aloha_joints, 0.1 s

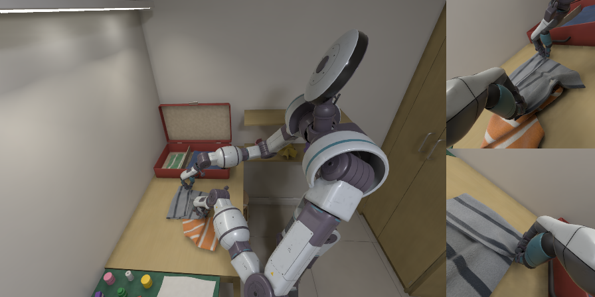R joints 25 34 -24 92 25 -56 20, 709 -294 24, 8 0 -100, 99 9 8, 0, tips 21 47 154, 30 66 155, 6 62 155. L joints 40 31 -65 112 13 -68 54, 558 -43 66, 5 -7 -100, -95 31 -7, 0, tips 18 -50 153, 30 -57 153, 5 -66 155. Torso joints 569. Base. Camera 326 744 1056, 9 -82 -56, -100 -8 -6
[0.696, 0.534, -1.139, 1.949, 0.228, -1.191, 0.938, 0.00, 0.018, -0.050, 0.153, 0.030, -0.057, 0.153, 0.005, -0.066, 0.155, 0.428, 0.590, -0.425, 1.604, 0.430, -0.971, 0.342, 0.00, 0.021, 0.047, 0.154, 0.030, 0.066, 0.155, 0.006, 0.062, 0.155, 0.569, 0.000, 0.000, 0.000]

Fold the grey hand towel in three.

[0.696, 0.534, -1.139, 1.950, 0.227, -1.192, 0.938, 0.00, 0.025, -0.079, 0.142, 0.028, -0.043, 0.146, 0.006, -0.056, 0.150, 0.431, 0.594, -0.423, 1.623, 0.427, -1.006, 0.354, 0.00, 0.024, 0.077, 0.142, 0.029, 0.048, 0.147, 0.007, 0.051, 0.150, 0.569, 0.000, 0.000, 0.000]
